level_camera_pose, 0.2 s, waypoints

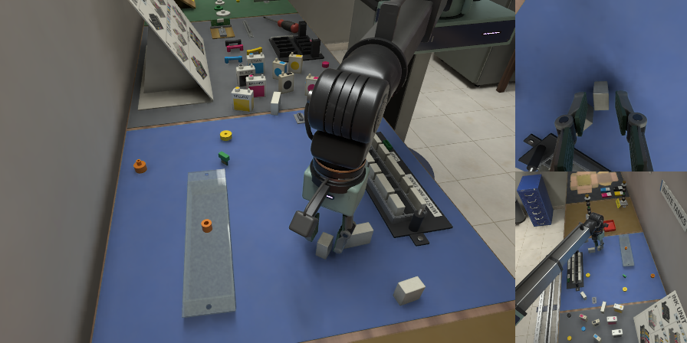R 94 437 342, 0 100 0, -86 0 51, 34. Base. Camera 480, -2 66 75, 100 2 0
R523609335500600500414500551034 B500500500

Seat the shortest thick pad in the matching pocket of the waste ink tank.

R523610335500600501414500551015 B499500500
